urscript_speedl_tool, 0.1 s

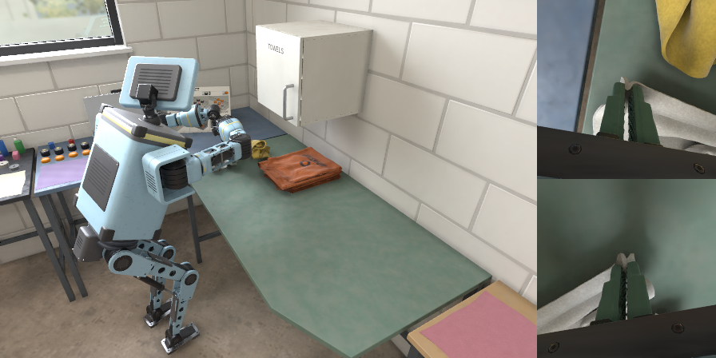R -198 892 1650, 17 99 1, 0 1 -100, 4. L -268 891 1855, 20 97 11, 48 0 -88, 6. Base. Camera 950, -1 52 85, 100 1 0

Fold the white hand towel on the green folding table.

speedl(in_tool([0.035, 0.046, -0.105, 0.13, 0.20, -0.44]), a=5) # right
rq_move(255) # right
speedl(in_tool([-0.019, 0.046, -0.119, 0.00, 0.11, -0.02]), a=5) # left
rq_move(238) # left
set_base([0.000, 0.000, 0.00])
